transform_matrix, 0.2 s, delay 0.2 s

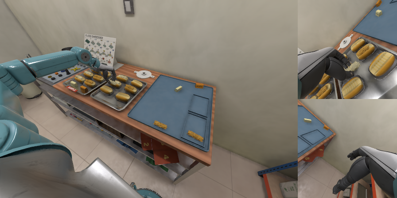R 482 -299 271, 0 0 -100, 100 0 0, 96, tips 15 -12 123, 21 106 124, 4 106 125. L 505 547 119, -1 0 -100, -100 0 1, 17, tips 15 -32 125, 21 -63 126, 5 -65 125. Base. Head 32 44. Camera 160 43 491, 61 38 -69, 52 -85 0
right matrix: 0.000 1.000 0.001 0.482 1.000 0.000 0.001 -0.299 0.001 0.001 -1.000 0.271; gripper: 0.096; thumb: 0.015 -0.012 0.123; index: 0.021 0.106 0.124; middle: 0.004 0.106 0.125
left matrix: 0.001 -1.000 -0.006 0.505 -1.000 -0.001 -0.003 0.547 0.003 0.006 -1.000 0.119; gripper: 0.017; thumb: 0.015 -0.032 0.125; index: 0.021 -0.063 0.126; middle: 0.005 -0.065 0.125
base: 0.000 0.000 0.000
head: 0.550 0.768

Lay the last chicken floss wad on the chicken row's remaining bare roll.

right matrix: 0.000 1.000 0.000 0.482 1.000 0.000 0.000 -0.299 0.000 0.000 -1.000 0.271
left matrix: -0.027 -1.000 -0.001 0.488 -1.000 0.027 0.003 0.606 -0.003 0.001 -1.000 0.097; gripper: 0.002; thumb: 0.016 -0.037 0.124; index: 0.021 -0.061 0.125; middle: 0.005 -0.064 0.125
head: 0.547 0.769
